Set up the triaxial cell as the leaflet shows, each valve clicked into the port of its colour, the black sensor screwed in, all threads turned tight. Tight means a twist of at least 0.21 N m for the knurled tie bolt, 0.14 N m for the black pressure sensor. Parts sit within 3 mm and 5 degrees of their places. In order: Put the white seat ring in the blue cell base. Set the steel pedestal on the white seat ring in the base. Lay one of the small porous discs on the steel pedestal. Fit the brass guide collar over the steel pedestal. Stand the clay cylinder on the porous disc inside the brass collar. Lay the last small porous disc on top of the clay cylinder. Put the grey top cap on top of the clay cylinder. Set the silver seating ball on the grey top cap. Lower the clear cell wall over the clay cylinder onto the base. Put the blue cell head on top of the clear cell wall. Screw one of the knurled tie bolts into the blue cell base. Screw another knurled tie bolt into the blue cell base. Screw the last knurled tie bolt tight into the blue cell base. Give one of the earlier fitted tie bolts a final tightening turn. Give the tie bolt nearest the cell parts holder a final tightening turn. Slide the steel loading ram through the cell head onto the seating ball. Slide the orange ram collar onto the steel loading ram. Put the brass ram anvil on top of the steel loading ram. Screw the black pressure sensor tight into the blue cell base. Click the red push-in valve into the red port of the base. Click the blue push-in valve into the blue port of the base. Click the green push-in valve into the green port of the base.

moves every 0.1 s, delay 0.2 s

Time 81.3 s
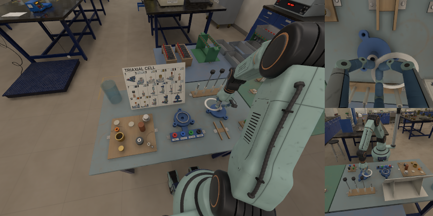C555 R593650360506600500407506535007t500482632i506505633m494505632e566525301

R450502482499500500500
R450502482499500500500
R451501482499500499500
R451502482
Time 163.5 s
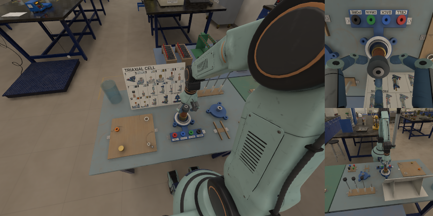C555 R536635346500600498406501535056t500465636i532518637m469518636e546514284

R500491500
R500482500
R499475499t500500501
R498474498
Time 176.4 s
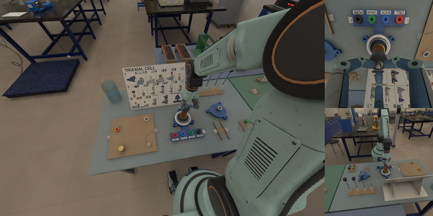C555 R536627346500600501406499535024t500480633i517510633m483510632e547510277

R500484500
R500492500
hold
hold
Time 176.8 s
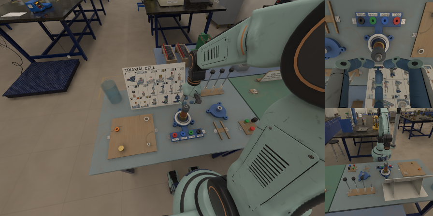C555 R536618346500600501406499535024t500480633i517510633m483510632e548509273

hold
B500502500
B500507500
B501513500
B501519500
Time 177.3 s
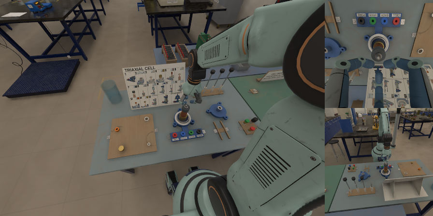C555 R535618346499600501406499535024t500480633i517510633m483510632e547509273

B501523500
B501527500
B501530500
B502534500
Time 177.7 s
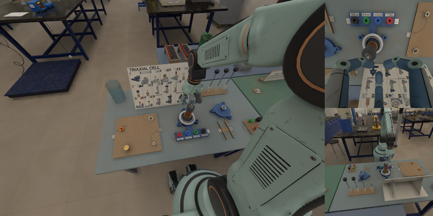C555 R536618346499600501406499535024t500480633i517510633m483510632e548509273

B502535500
B502536500
B501535500
B501534500
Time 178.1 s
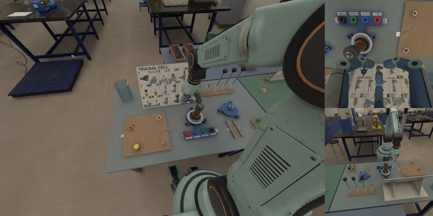C555 R536618346500600501406499535024t500480633i517510633m483510632e548509273

B502533500
B502531500
R500500501 B501528500
B501523500
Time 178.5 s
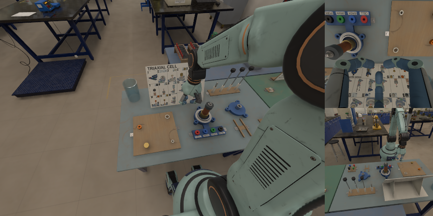C555 R536618346500600501406499535024t500480633i517510633m483510632e548509273

B501518500
B501513500
B500508500
hold
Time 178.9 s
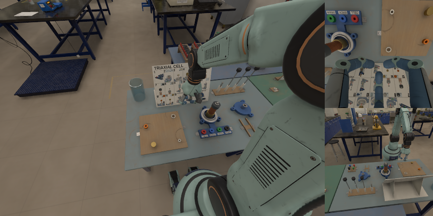C555 R536618346500600501406499535024t500480633i517510633m483510632e548509273

hold
B500501500
B500503500
B500504500
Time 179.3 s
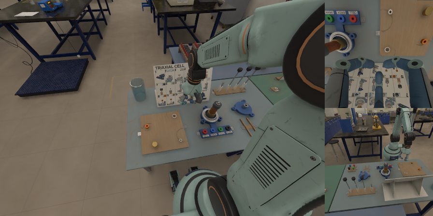C555 R536618346499600501406499535024t500480633i517510633m483510632e548509273

B501504500
B501505500
B500506500
B500507500
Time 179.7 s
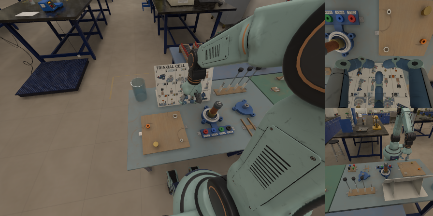C555 R536618346499600501406499535024t500480633i517510633m483510632e548509273

B500508500
B500508500
B500509500
B501509500
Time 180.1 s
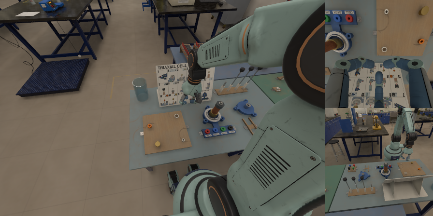C555 R536618346500600501406499535024t500480633i517510633m483510632e548509273

B501509500
B501510500
B500510500
B500510500
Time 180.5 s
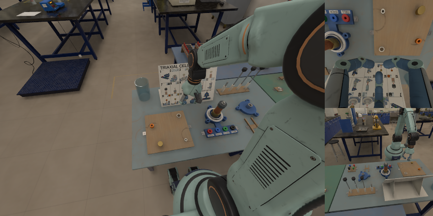C555 R536618346500600501406499535024t500480633i517510633m483510632e548509273

B500511500
B501511500
B501511500
B501510500
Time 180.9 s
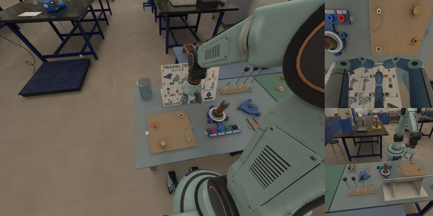C555 R536618346500600501406499535024t500480633i517510633m483510632e548509273

B500510500
B500510500
B500510500
B501510500
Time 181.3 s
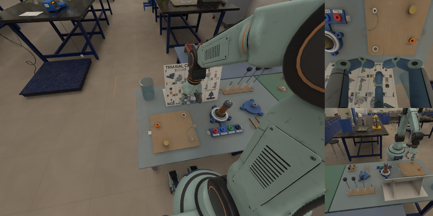C555 R536618346500600501406499535024t500480633i517510633m483510632e548509273

B501509500
B500508500
B500507500
B500507500
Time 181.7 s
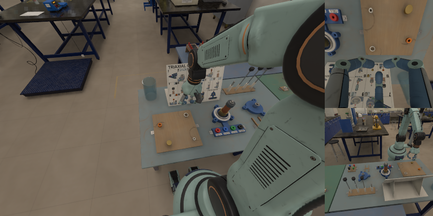C555 R536618346500600501406499535024t500480633i517510633m483510632e548509273

B500506500
B500506500
B501505500
B501504500
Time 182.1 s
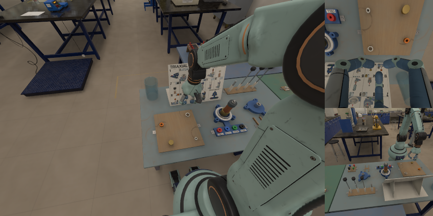C555 R536618346500600501406499535024t500480633i517510633m483510632e548509273

hold
B500501500
hold
hold
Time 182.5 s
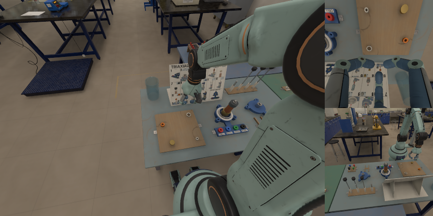C555 R536618346500600501406499535024t500480633i517510633m483510632e548509273

hold
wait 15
R500499500
R500493501e500493500
R500484502e500484501
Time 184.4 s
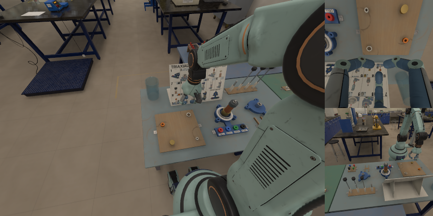C555 R536618346500600501406499535024t500480633i517510633m483510632e548509273

R500480502501500500500e500477502
R500484501500500500500e499477503
R500492499e499485504
R500500497499500500500
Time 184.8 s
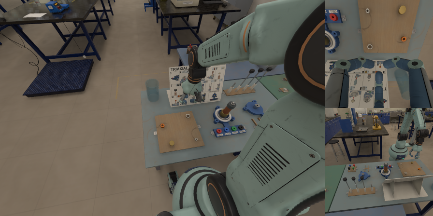C555 R536617347499600502406499535024t500480633i517510633m483510632e548508274

hold
R500499498
hold
hold
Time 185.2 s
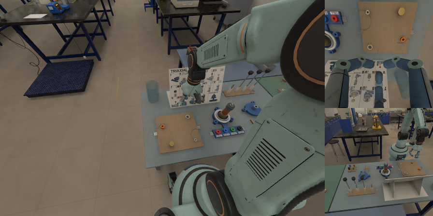C555 R536619347499600501406499535024t500480633i517510633m483510632e548508275

Rt500498502i502501502m498501502
Rt500486510i512507510m488507510
Rt500469515i531518516m469518516
Rt500450511i543525512m457524512
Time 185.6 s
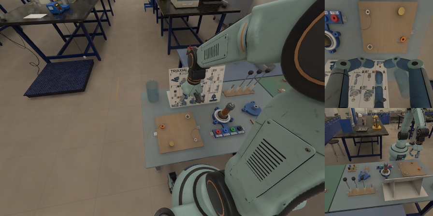C555 R536619347499600501406499535032t500476637i521512636m479512636e548508275

Rt500455504i539523504m461522504
Rt500470498i525515498m475514498
R500500500
Ri504502498
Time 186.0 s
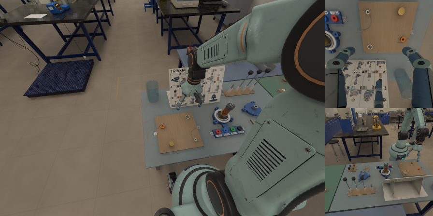C555 R536619347499600501406499535139t500422648i567539648m434538648e548508275

hold
R498499502t500511500i491495499m509495499
R493497507t500513500i490494500m510494500
R486497515t500511500i490494500m509495500
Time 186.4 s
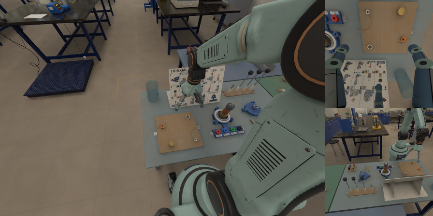C555 R535619347499600501406499535141t500421647i568539647m432539647e548508275

R478500524t500507500i497498500m503498500
R471504531i496498500m503498500
R468507534t500501500i499500500m500500499
R466509536t500497501i493496501m506497501
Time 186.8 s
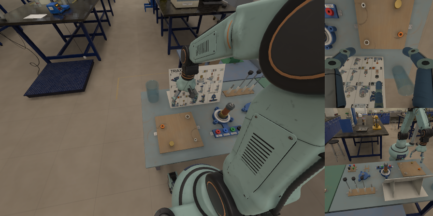C555 R526618357500600501406500535119t500434647i559534647m441534647e544512283

R466510535t500499500i498499500m502499500
R467510535t500502499i497498500m504498500
R467509535t500508500i492496501m509495501
R467509535t500501500i499499500m501499500
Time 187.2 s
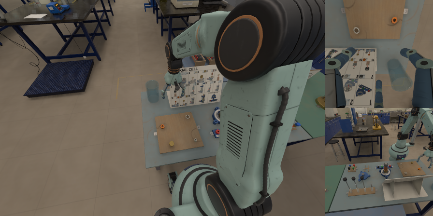C555 R511623372500600500406500535113t500434647i555532647m445532647e537521298

R467510536i503502499m497502499
R467510535t500498499
R466510536
R467510535i502501500
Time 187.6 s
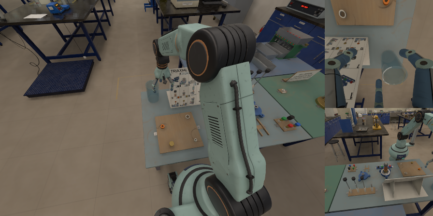C555 R497627387500600500406500535112t500435647i554532647m445532647e528535312

R470511532
R475511527
R483509518
R490506510
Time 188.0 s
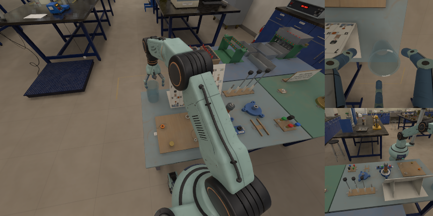C555 R484631401500600500406500535114t500436646i556533647m444532646e520554323

hold
hold
R500500500
hold
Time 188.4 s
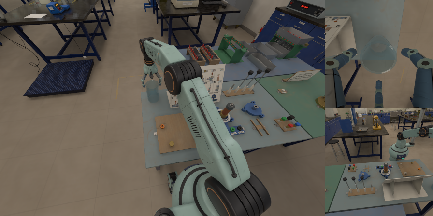C555 R481633403499600501406499535114t500435646i556533647m444532646e518560325

R500504500
R501512499
R502518498
R501518499
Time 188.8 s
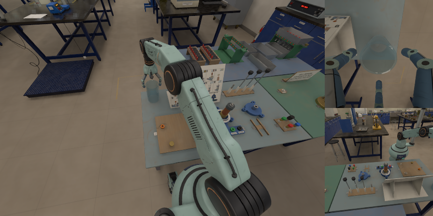C555 R481635403499600501406499535114t500435646i556533647m444532646e518560325

R500514500
R500507500
hold
hold
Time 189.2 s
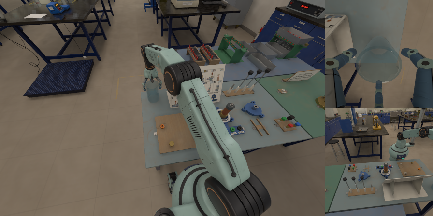C555 R481641403499600501406499535114t500435646i556533647m444532646e518561325

hold
Rt500506500i496498500m505497500
R500500500499500500500
Ri496498500m505497500
Ri496497500m505497500
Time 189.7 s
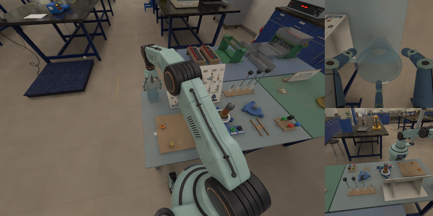C555 R481641403499600501406499535108t500439646i555532647m446531646e518561325

Ri496497500m505497500
Rt500501500i496497500m505497500
Rt500503500i496498500m501499500
Rt500504500i496498500
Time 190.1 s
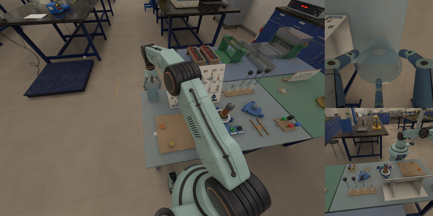C555 R481641403499600500406499535098t500441646i550528647m452528646e518561326

Rt500504500i500501500
Ri493496500m508495500
Rt500510500i485491499m516491499
Rt500516499i477486497m524486497
Rm522488497
Rt500516499i479488497
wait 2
